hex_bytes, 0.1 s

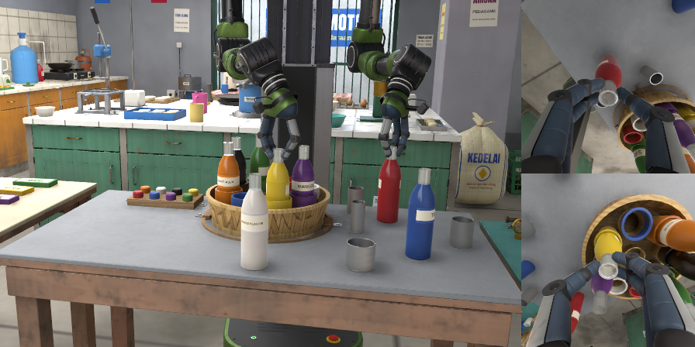R 47 245 1280, -1 100 0, -78 -1 63, 15, tips 0 -18 144, 12 14 146, -12 14 146. L 346 255 1387, 0 100 0, -68 0 -74, 16, tips 0 19 145, 12 -13 146, -12 -15 146. Base. Camera 1210, 0 23 97, 100 -1 0

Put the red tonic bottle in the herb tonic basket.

800800800802801823DA380080080080081080280080F8027E38087048017FF841FE08007F07F180080F7F280080D7F4800800800
